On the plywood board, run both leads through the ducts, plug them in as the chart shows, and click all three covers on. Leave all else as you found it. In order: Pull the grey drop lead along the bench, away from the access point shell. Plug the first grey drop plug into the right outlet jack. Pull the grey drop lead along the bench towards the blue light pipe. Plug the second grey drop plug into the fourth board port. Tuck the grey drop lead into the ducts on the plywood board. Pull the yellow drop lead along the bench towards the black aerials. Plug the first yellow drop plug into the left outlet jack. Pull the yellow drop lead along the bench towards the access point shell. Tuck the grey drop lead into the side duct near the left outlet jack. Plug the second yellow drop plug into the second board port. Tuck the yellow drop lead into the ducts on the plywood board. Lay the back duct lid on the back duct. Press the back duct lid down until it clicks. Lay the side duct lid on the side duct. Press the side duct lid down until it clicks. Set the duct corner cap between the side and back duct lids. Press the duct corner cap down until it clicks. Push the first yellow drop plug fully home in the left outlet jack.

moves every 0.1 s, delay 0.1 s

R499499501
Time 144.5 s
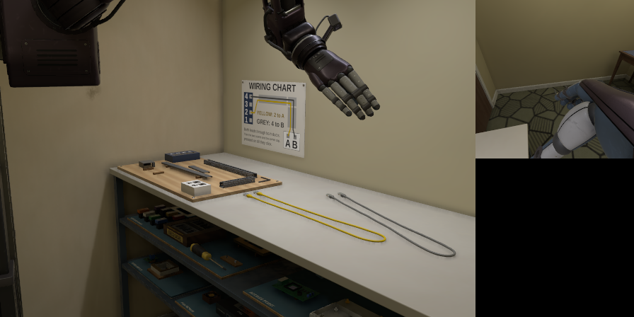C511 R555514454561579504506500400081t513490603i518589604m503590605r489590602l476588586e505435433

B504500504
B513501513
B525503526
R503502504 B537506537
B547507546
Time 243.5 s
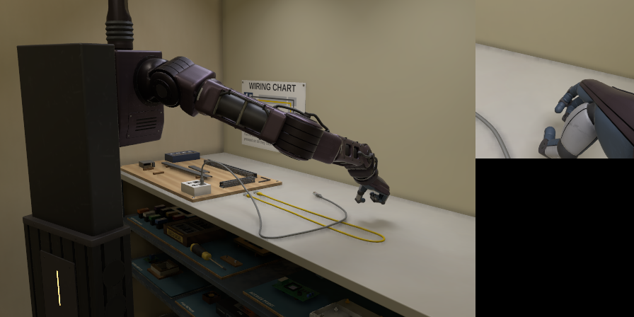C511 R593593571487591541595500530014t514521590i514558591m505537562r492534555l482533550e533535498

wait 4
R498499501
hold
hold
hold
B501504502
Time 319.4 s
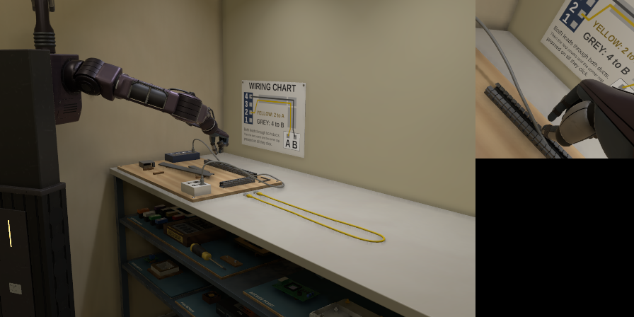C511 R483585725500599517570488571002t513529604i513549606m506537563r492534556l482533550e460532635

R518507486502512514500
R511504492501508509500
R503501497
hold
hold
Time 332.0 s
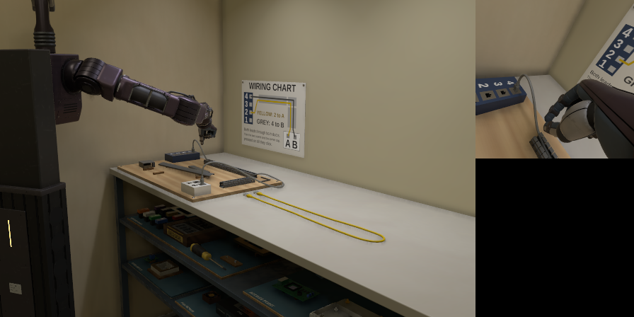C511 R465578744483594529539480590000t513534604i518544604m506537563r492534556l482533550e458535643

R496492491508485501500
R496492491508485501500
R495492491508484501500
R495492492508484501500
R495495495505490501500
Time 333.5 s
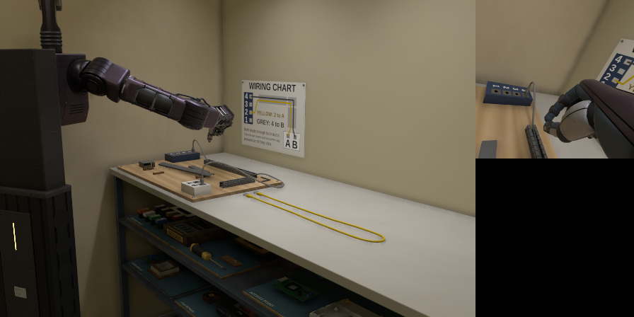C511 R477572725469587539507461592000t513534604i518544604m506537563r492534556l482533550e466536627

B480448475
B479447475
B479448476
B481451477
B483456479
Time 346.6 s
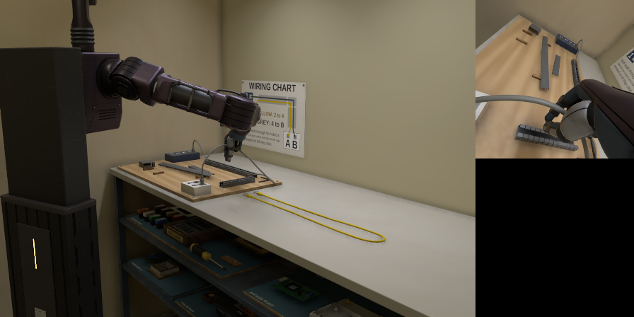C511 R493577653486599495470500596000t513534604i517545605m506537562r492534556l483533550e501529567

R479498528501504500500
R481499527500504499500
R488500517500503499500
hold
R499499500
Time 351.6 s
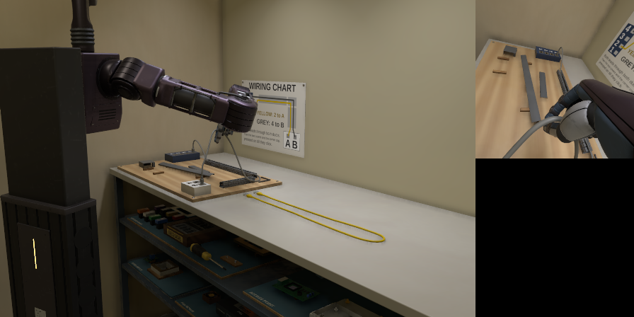C511 R484563665467595498493500600000t513534604i517544605m506537562r492534556l483533550e502531577

R492493489500500502500
R492493489499500502500
R492493489499500502500
R493494490500499502500
R495496493
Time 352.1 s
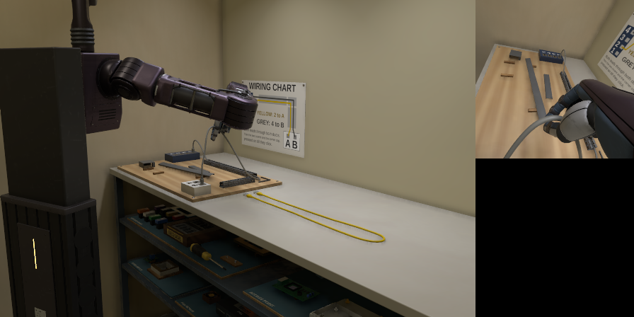C511 R481560660464593497493500600000t513534604i517544605m506537562r492534556l483533550e502528572

R497498497500500501500
hold
R499500501
hold
hold
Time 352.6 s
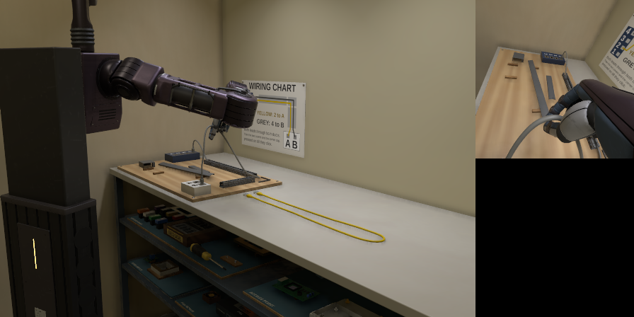C511 R480559658463593497493500600000t513534604i517544605m506537562r492534556l483533550e502527570

hold
R499499501
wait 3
R494503503500501499500
R488506506
R485507508500501499500
R486507508500501498500
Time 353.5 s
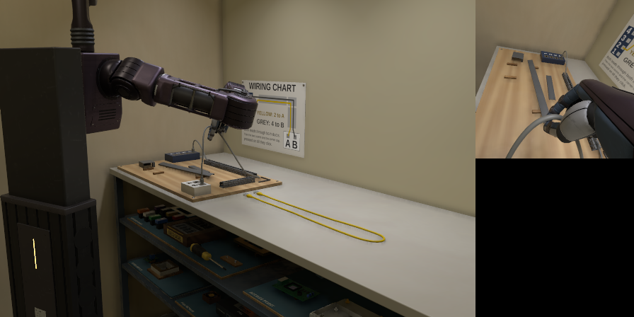C511 R478560659463593498494500600000t513534604i517544605m506537562r492534556l483533550e502529571

R486507508500502498500
R487508508
R487509507500502499500
R488509507500502498500
R488509508500502498500
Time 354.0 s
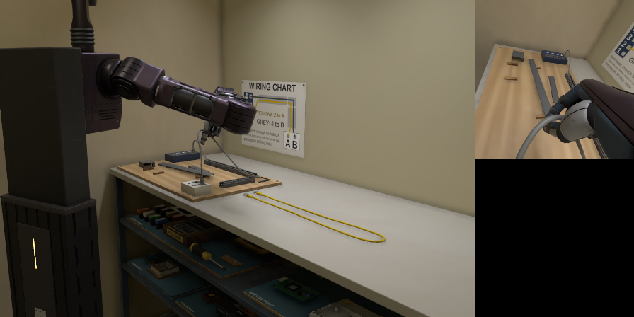C511 R472564663465594499496500600000t513534604i517544605m506537562r492534556l483533550e501533576

R488510508500502499500
R489511508500503499500
R490510507500503498500
R490510507500503498500
R490510507500503499500
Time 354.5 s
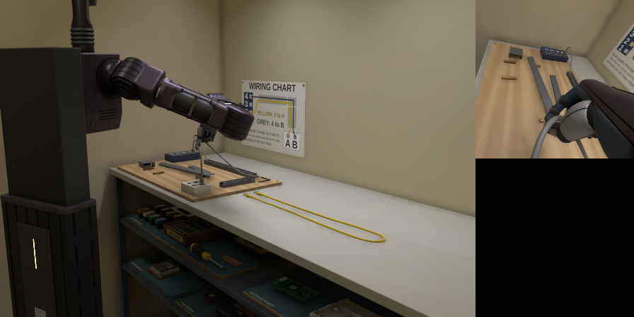C511 R466569667468595500500500600000t513534604i517544605m506537562r492534556l483533550e500538581

R493507505
hold
hold
hold
R495506500
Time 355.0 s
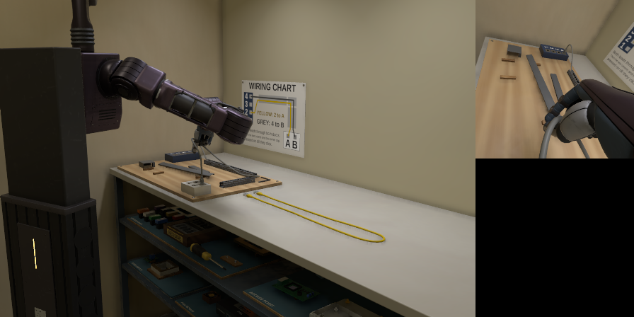C511 R464573669469595501503500600000t513534604i517544605m506537562r492534556l483533550e499540583

R492513501
R490516502
R490516502
R490515501
R491515501
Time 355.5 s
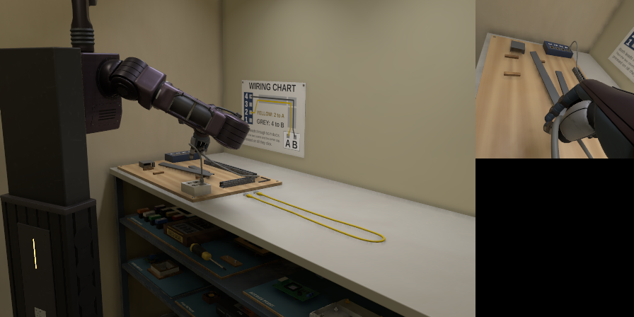C511 R460580670469595501503500600000t513534604i517544605m506537562r492534556l483533550e497544583

R491516501
R491515502
R494509501
hold
hold
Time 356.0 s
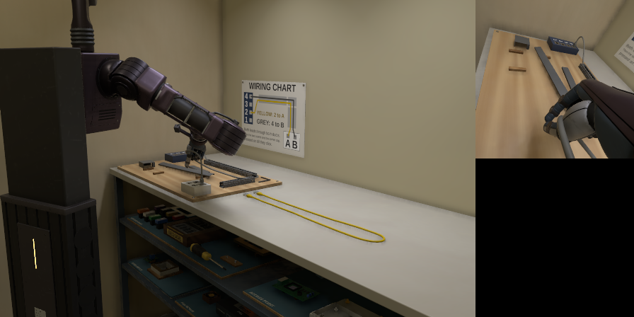C511 R456586671469595501503500600000t513534604i517544605m506537562r492534556l483533550e494548584

hold
R496501495
R493503489
R492504486
R492505486
R492505486
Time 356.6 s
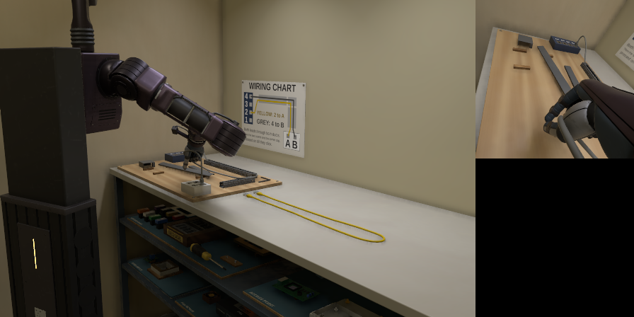C511 R455588667469595501503500600000t513534604i517544605m506537562r492534556l483533550e494549581

R492504487
R495502492
hold
R499500500
hold
Rt500491500i498504500
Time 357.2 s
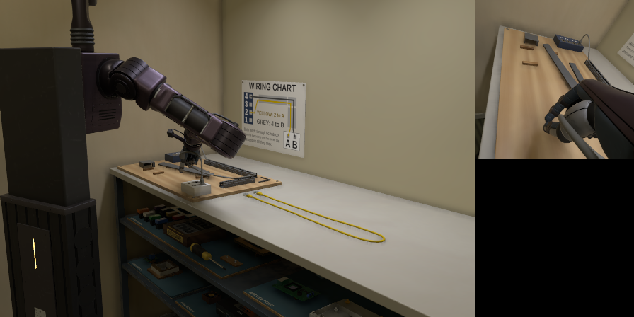C511 R452589662469595501503500600000t513534604i517544605m506537562r492534556l483533550e494549577

R499500500t500476500i496519501
Rt500471500i496526501
Rt500481500i497521500
Rt500492500
hold
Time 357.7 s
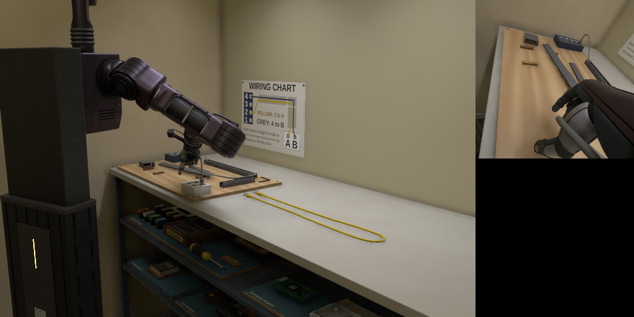C511 R452589662469595501503500600031t513508604i513567606m506537562r492534556l483533550e494549577

Rt500501500
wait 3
R501497498507500498500
R503493496513500497500
R504487494515500496500
R505481494515499496500
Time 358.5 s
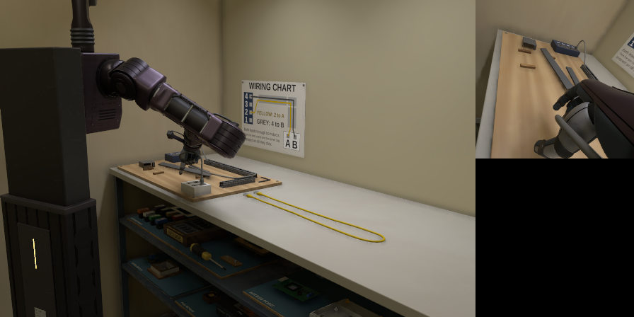C511 R453588661471595509503491600033t513508604i513570605m506537562r492534556l483533550e494548573

R505476496512498496500
R505472498508497497500e509479490
R505470499506497497500
R505472498505498496500
R503482498
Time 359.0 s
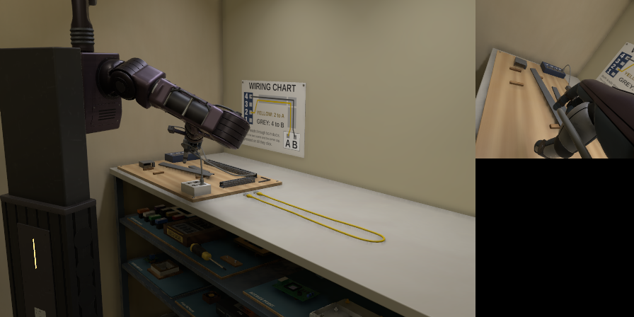C511 R456575660477593527498472596033t513508604i513570605m506537562r492534556l483533550e497540565

R501494499501499499500m499500501
hold
R499500501
hold
hold
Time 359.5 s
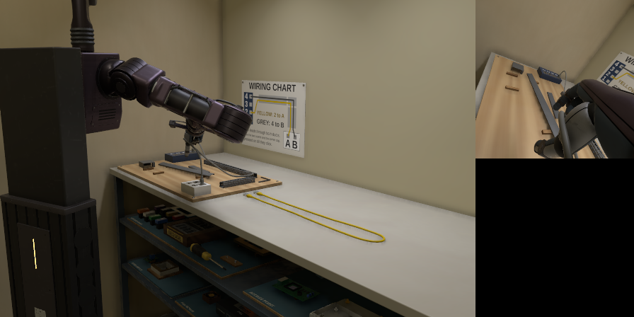C511 R458571659478593529496469595033t513508604i513570605m505537563r492534556l483533550e498537564

Rt500498500i500503500m500500503r500500501
Rt500492501i502509501m500504519r500497509l500499504
Rt500486500i504513500m499524537r498510533l500500521
Rt500484499i505513499m498544537r497538545l497519538
Ri503510498m498544523r496553535l494550533
Rm501529507r499544515l493554515
Rt500497499m501516500r501528500l496534499
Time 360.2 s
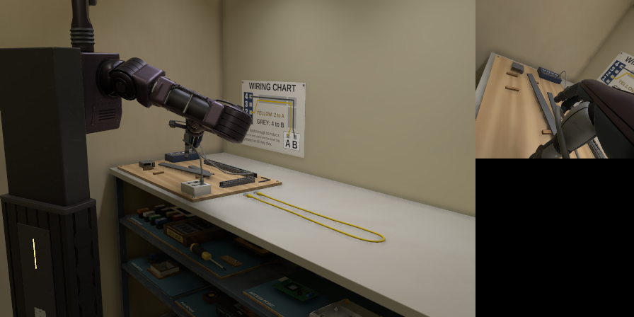C511 R457571659478593529496469595076t512492604i517586605m503574605r489563602l480550589e498537564

Rm501510499r502521496l500513495
Rr501513497l500505497
Rm500502500r500502499
Rm500499500r499495501
hold
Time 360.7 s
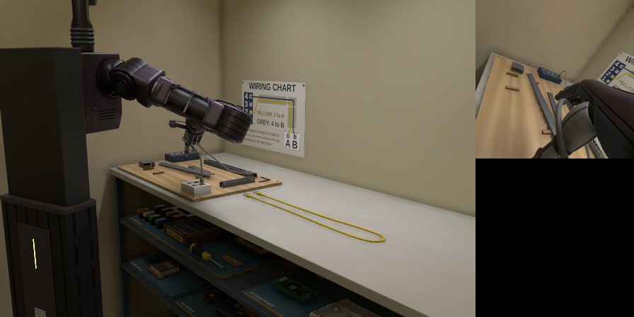C511 R457571659478593529496469595081t512489603i517589604m504591605r490596601l477586587e498537564

Rt500501500
hold
hold
R507493503498500500500
R517484507495500500500
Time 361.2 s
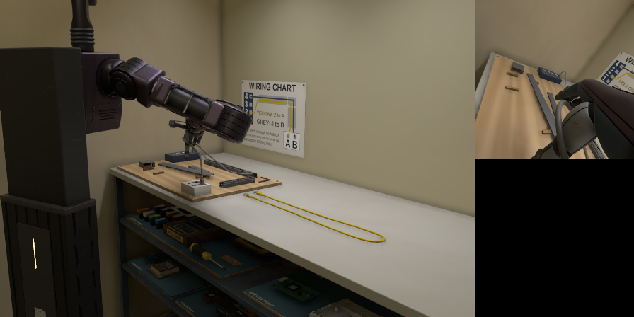C511 R457571659478593529496469595081t512490603i517589604m504590605r489590602l477585587e498537564

R523480509493500500500
R525479510492500499500
R530482511492500499500
R536486513491500499500
R541492514491501499500
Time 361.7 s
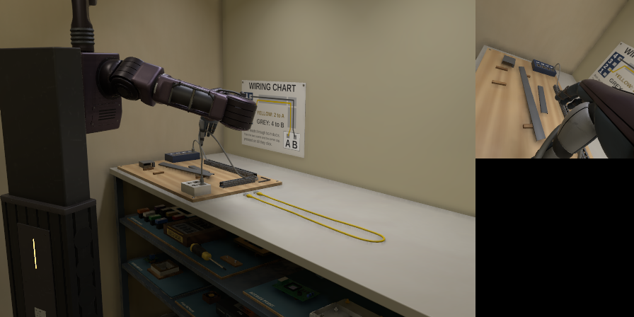C511 R472561664479596516496483598081t512490603i517589604m504590605r489590602l477586587e502529569

R545498515491501498500
R547504516492500498500
R547508516493500497500
R544515514495500498500
R542523512496500498500l500502499
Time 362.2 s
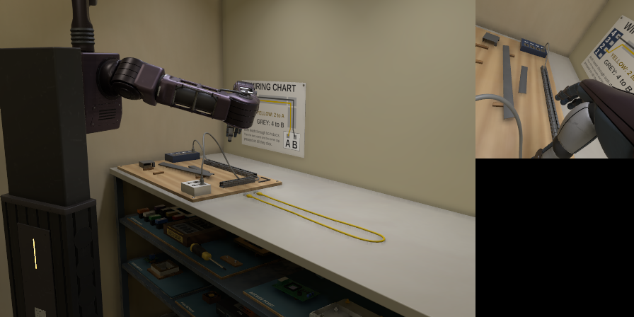C511 R497562671482598502496498600081t512490603i517589604m504590605r489590602l476586587e503529581

R538530511
R535533511
R523525507
R509511502
hold
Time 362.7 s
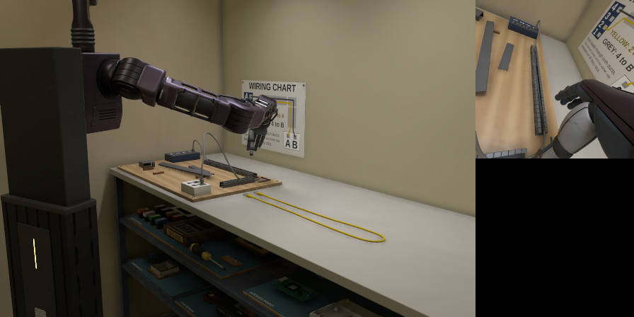C511 R514575676482598499495500600081t512490603i517589604m504590605r489590602l476588586e501534592

hold
hold
hold
hold
hold
R499499500
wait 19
Rm499495501r500499500
Ri498500500m499477498r500485501l500496502
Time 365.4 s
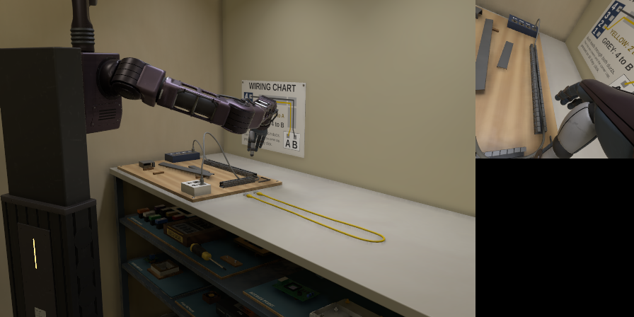C511 R514576676483599499496500600081t512490603i517589604m504590605r489590602l476588586e501534592

Ri496500500m500455482r501457491l502472506
Ri496500500m502456465r502446467l506450491
Rm503471461r502462457l506451467
Rr501485466l502473461
Rl501494474
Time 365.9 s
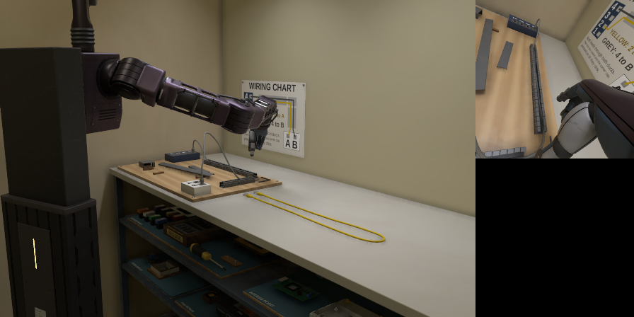C511 R514576676483599499496500600062t512490603i513589604m505539573r491535574l481538578e501534592

Rm500499497r500500497l500502491
Rr500500498l500501497
Rt500501501i499499501r500500497l501500497
R498504496500496500500t500517501i499488501
R496513491500489499500i500489501
